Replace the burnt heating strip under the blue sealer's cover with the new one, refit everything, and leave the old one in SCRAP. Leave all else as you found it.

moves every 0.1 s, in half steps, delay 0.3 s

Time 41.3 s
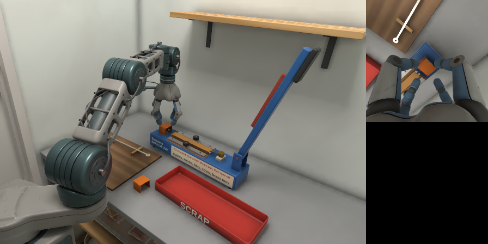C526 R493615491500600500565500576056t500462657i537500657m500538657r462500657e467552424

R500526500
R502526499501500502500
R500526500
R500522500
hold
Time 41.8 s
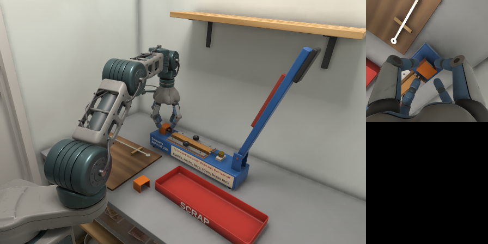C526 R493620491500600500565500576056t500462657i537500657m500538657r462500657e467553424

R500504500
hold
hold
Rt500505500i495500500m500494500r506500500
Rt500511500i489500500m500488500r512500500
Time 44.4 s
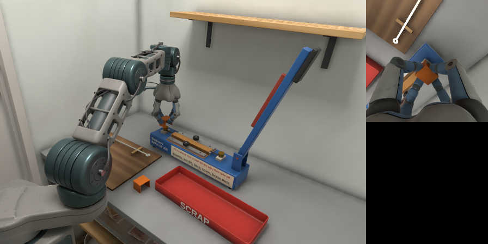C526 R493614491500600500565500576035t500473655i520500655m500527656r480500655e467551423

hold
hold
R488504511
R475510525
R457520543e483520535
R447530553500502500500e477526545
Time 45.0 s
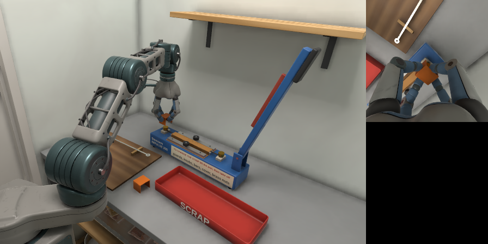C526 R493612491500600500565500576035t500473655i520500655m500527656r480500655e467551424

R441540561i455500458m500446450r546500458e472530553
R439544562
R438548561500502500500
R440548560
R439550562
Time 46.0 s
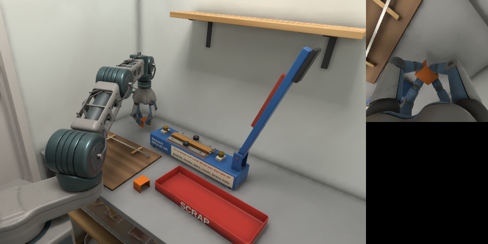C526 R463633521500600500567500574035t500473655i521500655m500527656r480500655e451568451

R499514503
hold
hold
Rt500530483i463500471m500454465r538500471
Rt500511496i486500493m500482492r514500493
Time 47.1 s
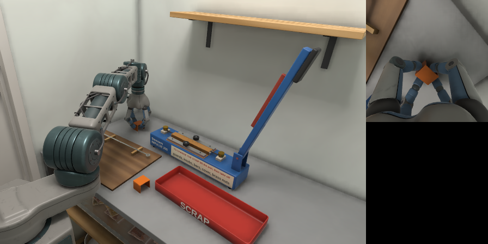C526 R459640526500600500567500574042t500469655i524500656m500530656r476500656e448572454

Rt500500501i504500501r496500501
Ri502500501r498500501
hold
R500492500
R500482500
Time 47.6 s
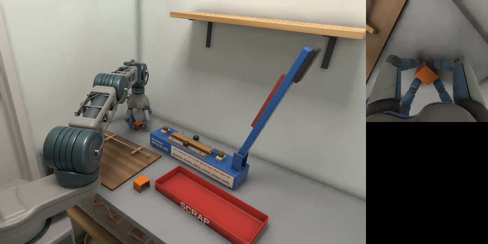C526 R459640526500600500567500574055t500463657i537500657m500537657r463500657e448572454

R500468500
R502458496500504500500
R517448481500522500500
R536446461500544500500
R553452443500564500500e530444448
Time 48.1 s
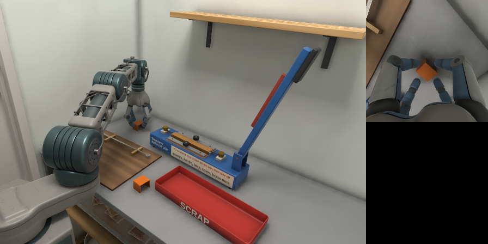C526 R459634526500600500568500574055t500463657i537500657m500537657r463500657e448570454

R560462431498576501500e535442441
R561466429498582501500e536448438
R562468428500584500500e533454437
R564474427500584500500e533462437
R564478427498584501500
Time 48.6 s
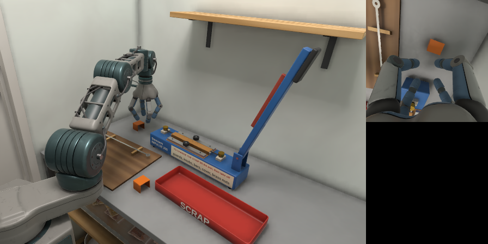C526 R472622511500600500597500523055t500463657i537500657m500537657r463500657e455556440

R566486426498586501500
R566492426500586500500
R566498426500586500500
R566500426500586500500
R568500425498588501500
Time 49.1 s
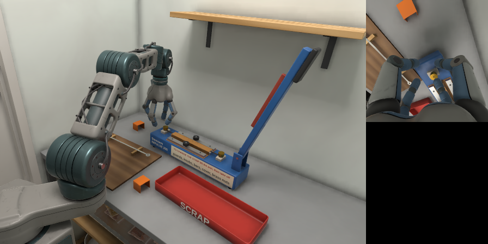C526 R489617491500600500584500447055t500463657i537500657m500537657r463500657e464546423

R568498425498588501500e527488450
R564500427500584500500e526490453
R558500432499578498500e518490460
R546500447499560498500
R531500466500542500500
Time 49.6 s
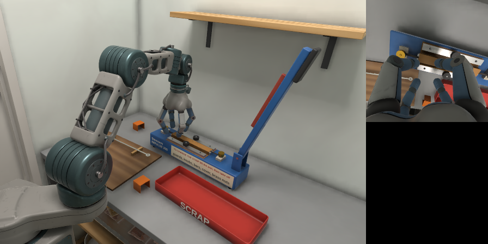C526 R507617471500600500520500402055t500463657i537500657m500537657r463500657e470541409

R516500484500522500500
R506500494
hold
hold
Rt500512500i489500500m500489500r512500500
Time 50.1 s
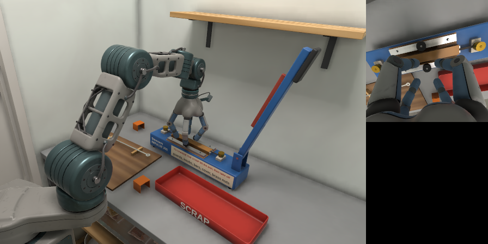C526 R515617462500600500485500401055t500463657i537500657m500537657r463500657e473540404

hold
Rt500511500i488500500m500489500r512500500
Rt500510496i484500494m500484494r516500494
Rt500502500i496500500m500496500r503500500
Rt500511495i484500492m500484492r517500492
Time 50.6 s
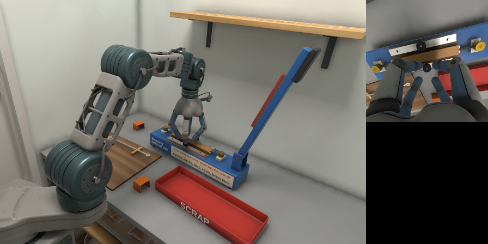C526 R515617462500600500486500401034t500474657i527500657m500527657r473500658e473540404

Rt500497502i504500502m500504502r496500502
Rt500496502i506500503m500506503r494500503
R500500500500504500500
R500500500500510500500i504500502m500504502
R498500501500518500500
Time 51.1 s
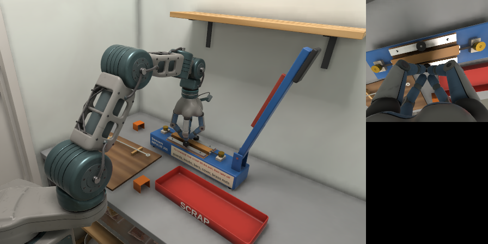C526 R515617462500600500486500401022t500478657i520500655m500520655r481500656e473540404

R498500501500524500500
R500504500500522500500
R500510500500516500500
R500518500
R499524498500502500500
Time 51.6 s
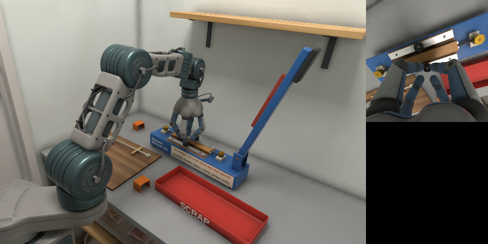C526 R514618462500600500470500405027t500477657i523500657m500523657r477500658e472540405

R499522498
hold
hold
hold
Rt500511500i489500500m500489500r511500500
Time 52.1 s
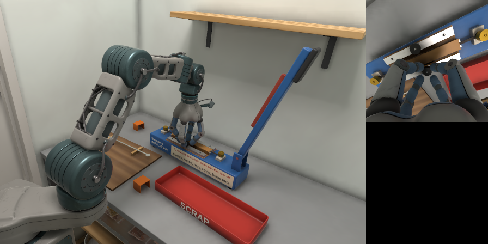C526 R514623462500600500467500406028t500477657i523500657m500523657r477500658e473541405

Rt500510495i485500493m500485493r516500492
Rt500503500i497500500m500497500r504500500
Rt500505498i493500497m500494497r507500497
Ri495500499m500496499r505500499
Rt500505498i494500497m500494497r506500497
R500504500498492501500i494500497m500495497r506500497
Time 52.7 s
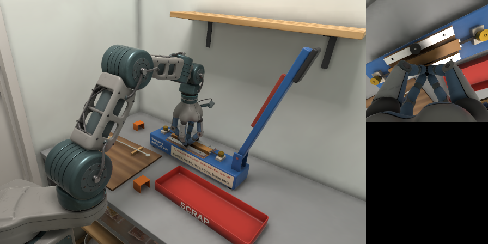C526 R514622462500600500467500406011t500484656i515500655m500515655r486500655e473540405

R500504500498474501500t500504498i493500497m500494497r507500497
R500504500500456500500t500504498i492500496m500493496r508500496
R500504500500444500500t500505498i491500495m500492496r509500495
R500504500500426500500i490500494m500490495r510500494
R500504500498408501500t500506497i489500494r511500494e506510494
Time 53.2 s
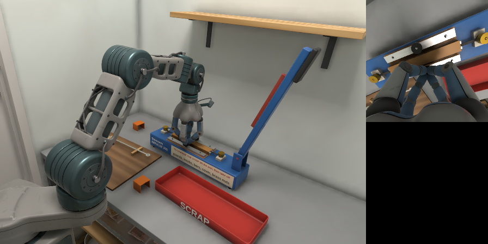C526 R514622462500600500479500402005t500488655i513500655m500512654r488500655e473541405

R500504500498396501500i488500493m500488493r512500493
R500504500501392502500t500507496i487500492m500487493r513500492
R500504500501392502500t500508496i486500492m500486492r514500492
R500504500500392500500t500509495i484500491m500485491r515500491
R500504500500392500500i483500490m500484491r517500490
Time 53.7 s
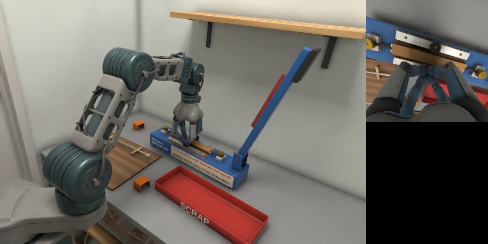C526 R514622462500600500554500416005t500488655i513500655m500512655r489500655e474542404

R500504500500392500500t500510494i482500489m500483490r518500489
R498504501498392501500i481500488m500482488r519500488e503512498
R498504501498392501500t500511493i480500487m500481488r520500487
R498504501498392501500t500512493i479500487m500480487
R498504501500392500500t500513492i478500486m500479486r522500486
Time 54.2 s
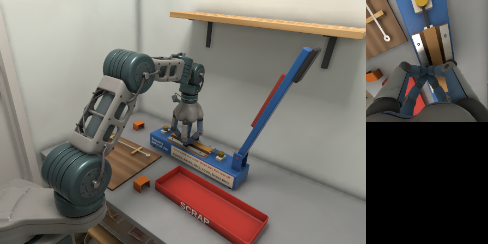C526 R514622462500600500600500499005t500488655i512500655m500512655r489500655e474543403

R498504501500392500500i477500485m500478486r523500485
R498504501498390501500t500514491i476500484m500477484r524500484
R498504501498390501500t500515491i475500483m500476484r525500483e505512502
R498504501498392501500t500516490i474500482m500475483r526500482
R498504501500392500500i473500481m500474482r527500481
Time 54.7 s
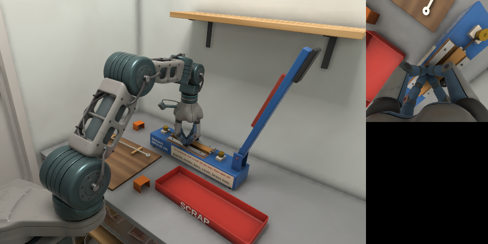C526 R514622462501600500556499583005t500488655i512500655m500512655r489500655e475544403

R498504501498392501500t500517489i472500480m500473481r528500480
R498504501498392501500m500472480r528500479
R498504501498392501500t500518488i471500478m500471479r529500478e502510499
R497504499500392500500t500519487i470500477m500470478r530500477
R497504499500392500500t500520487i469500476m500469477r531500476
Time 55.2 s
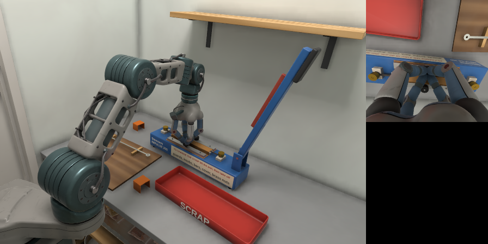C526 R515622462500600500461500592005t500488655i512500655m500512655r489500655e475546403

R497504499500392500500
R497506499500392500500t500521486i467500475m500468475r533500474
R497506499498414501500t500522485i466500473m500467474r534500473
R498506501498456501500m500466473r534500472
Rt500523484i465500471m500465472r535500471
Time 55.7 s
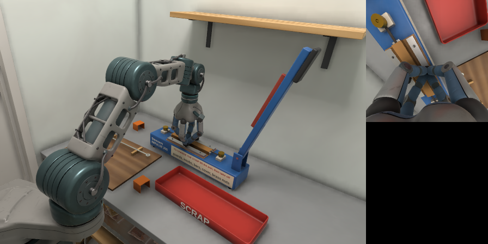C526 R514622462500600501402500518005t500488655i512500655m500512655r489500655e476547402

Rt500523483i464500470m500464471r536500470
hold
Rt500521485i467500473m500467474r533500473
R499504498t500509494i482500488m500483488r517500488
Rt500494501i503500500m500503500r496500500e502506499
Rt500488503i511500503m500511503r488500503
Ri513500504m500513504r486500504
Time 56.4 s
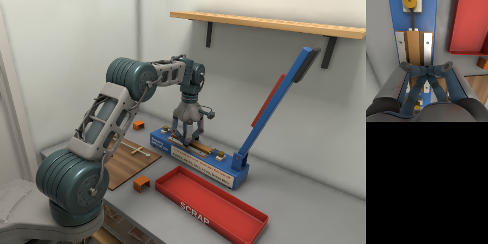C526 R514622462500600500401500490005t500488655i512500655m500512655r489500655e476547402

Rt500492502i512500503m500509503r486500504
Rt500498501i504500501r493500502
R500500500r499500500
Ri499500500r502500500
hold
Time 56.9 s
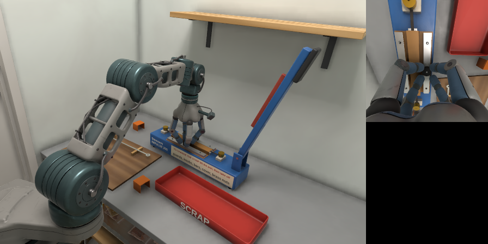C526 R514622462499600500401499489028t500476657i525500658m500523657r475500658e476548402

R500500500500524500500
R500498500499566498500
R500498500499596498500
R498500501500604500500
R500502500500606500500e500498500
R500500500500606500500
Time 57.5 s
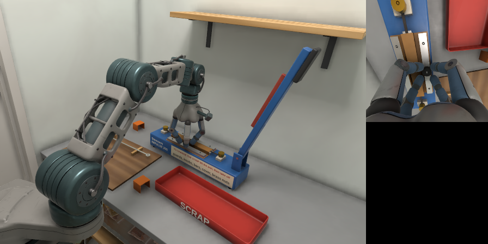C526 R514622462500600500402500521028t500476658i524500658m500523658r476500658e476547402

R500500500500606500500
R500500500500606500500e500498500
R500500500500606500500
R500500500500608500500
R500500500500608500500
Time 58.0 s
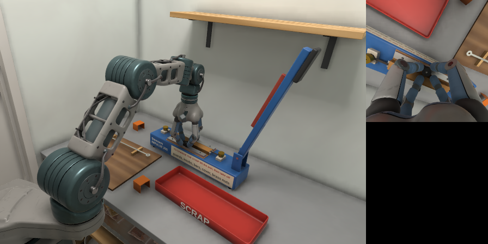C526 R514622462500600500464500593028t500476658i524500658m500523658r476500658e475546403

R500500500500606500500e500498500
R500498500500606500500
R502500499500606500500
R500500500500606500500
R500500500500606500500
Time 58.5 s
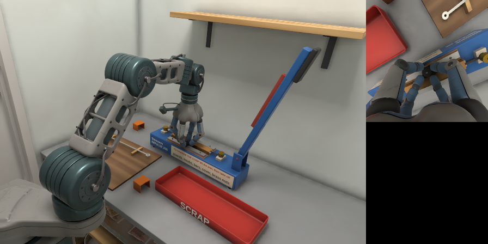C526 R514622462500600500558500581028t500476658i524500658m500523658r476500658e475545403

R500500500500606500500e498496501
R500500500500606500500
R500500500500606500500
R500500500500606500500e498496501
R498500501500606500500
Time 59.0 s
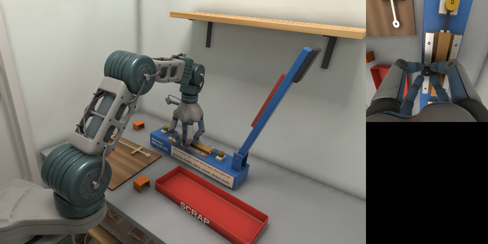C526 R514622462500600500600500496028t500476658i524500658m500523658r476500658e475543404

R500498500499606498500
R500498500499606498500e498500501
R500500500500606500500
R501500497500608500500
R500500500500608500500
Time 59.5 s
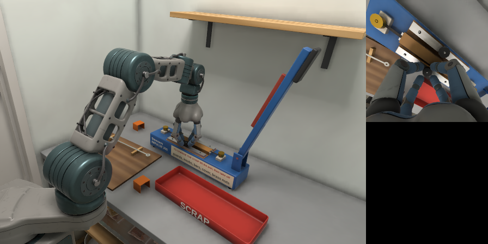C526 R514622462500600500551500414028t500476658i524500658m500523658r476500658e474542405

R498500501500582500500
R500500500500540500500
hold
hold
hold
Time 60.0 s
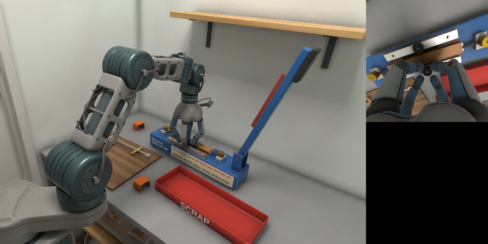C526 R514622462500600500468500405028t500476658i524500658m500523658r476500658e473541405

Rt500512500i488500500m500489500r512500500
Rt500506498i492500497m500493497r509500497
Rt500505499i496500499m500496499r505500499
Rt500508496i490500495m500491495r509500495
Rm500492497
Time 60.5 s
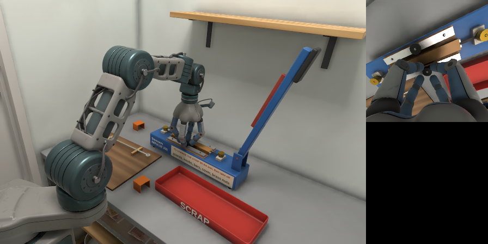C526 R514622462500600500467500406019t500481659i520500658m500520658r481500659e473541405

hold
R499504498500476500500r506500498
R499504498500434500500i495500498m500495498r505500498
R499504498500404500500t500503498i494500497m500494497r506500497
R500504500498394501500i493500497m500493497r507500497
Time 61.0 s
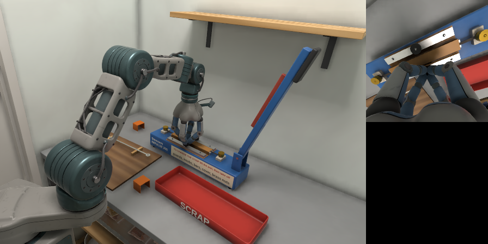C526 R514622462500600500469500405007t500488655i513500655m500513655r487500655e473541405

R500504500498392501500t500505498i492500496m500492496r508500496
R500504500500392500500i490500495m500491495r509500495e506510494
R500506500500392500500t500506497i489500494m500490494r511500494
R500506500500392500500t500507497i488500494m500488494r512500494
R500506500498392501500t500507496i487500493m500487493r513500493
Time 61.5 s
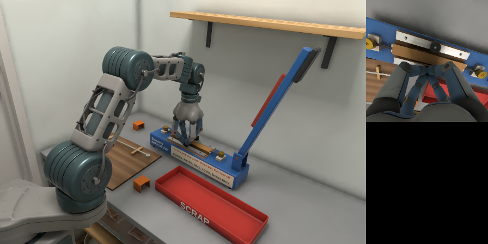C526 R514622462500600500553500416006t500488655i513500655m500513655r488500655e474542404

R500506500499392503500t500508496i486500492m500486492r514500492
R500506500501392502500t500509495i485500491m500485491r515500491
R500506500500392500500t500510495i484500491m500484491r516500491e504512495
R500506500500392500500t500510494i483500490m500483490r517500490
R501506502498392501500t500511494i482500489m500482489r518500489
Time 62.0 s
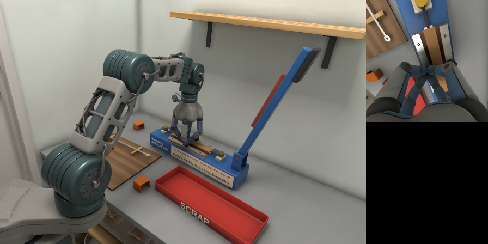C526 R514622462500600500600500498006t500488655i513500655m500513655r488500655e474543403

R499506503498392501500t500512493i480500488m500481488r519500488
R498506501500392500500t500513493i479500487m500480487r520500487
R498506501500390500500t500513492i478500486m500479486r522500486
R498506501500390500500t500514491m500478485r523500485
R498506501498392501500t500515491i476500484m500477484r524500484e504512500
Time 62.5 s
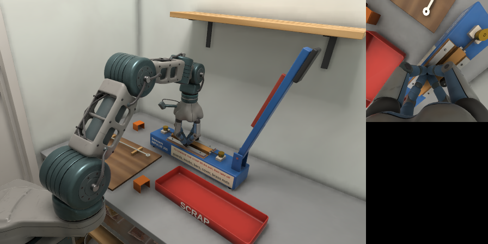C526 R514622462500600500556500583006t500488655i513500655m500513655r488500655e475545403

R498506501498392501500
R498506501500392500500
R498506501500392500500
R498506501498392501500
R498506501498392501500e502510499
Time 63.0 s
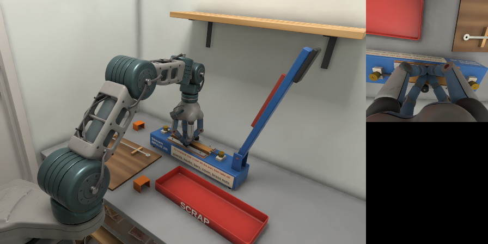C526 R515622462500600500461500592006t500488655i513500655m500513655r488500655e476546402

R497506499500390500500
R497506499500390500500
R497506499498416501500
R497506499498458501500
hold
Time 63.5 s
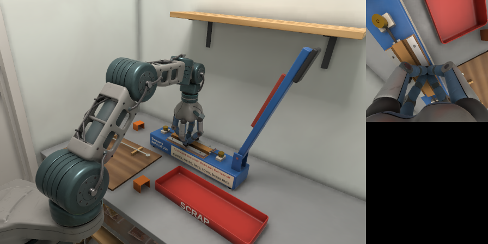C526 R515621462500600500402500518006t500488655i513500655m500513655r488500655e476547402

R497506499500498500500
hold
hold
Rt500513492i479500486m500479486r521500486
Rt500504497i491500494m500491494r509500494
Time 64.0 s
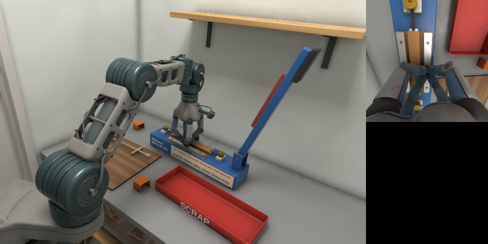C526 R515621462500600500401500490006t500488655i513500655m500513655r488500655e476547402

Rt500493501i505500500m500505500r494500500
Rt500489502i510500502m500510502r489500502
Rt500487503i512500503m500512503r487500503
Rt500489503m500508503
Rt500496501i503500501m500503501r497500501
R500498500t500501500
R500498500500524500500
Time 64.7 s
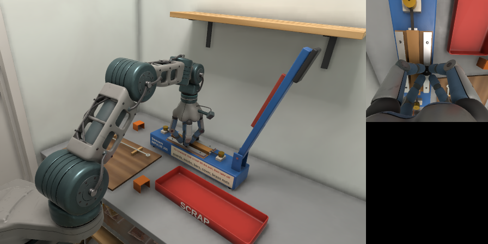C526 R514622462500600500401500489027t500476657i522500657m500522657r478500657e476547402

R500500500500566500500t500502500
R500500500500596500500e502504499
R500500500500604500500
R502500499500606500500
R500500500500606500500
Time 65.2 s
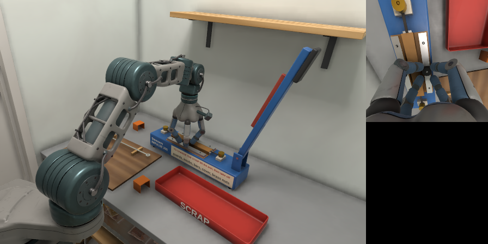C526 R514622462500600500402500521028t500476658i524500657m500524657r476500657e476547402

R498500501500606500500
R500500500500606500500
R500500500500608500500
R500500500500606500500e501500502
R500500500500606500500
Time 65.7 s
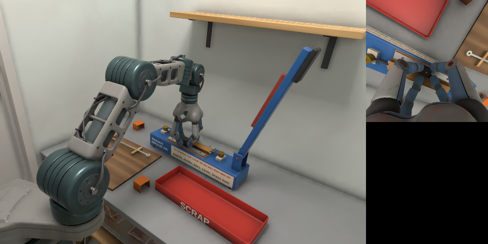C526 R514622462500600500464500593028t500476658i524500657m500524657r476500657e475546402

R502500499500606500500
R500500500500606500500
R498500501500606500500
R500500500500608500500
R500500500500606500500e500500500
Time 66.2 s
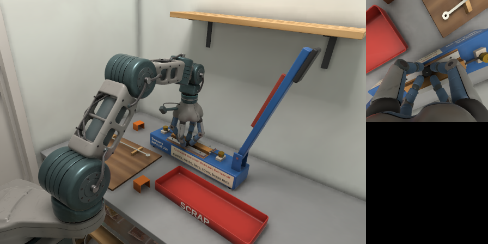C526 R514622462500600500558500581028t500476658i524500657m500524657r476500657e475544403

R500500500500606500500
R500498500500606500500
R500500500500606500500
R500500500500606500500
R502500499500606500500e500498500
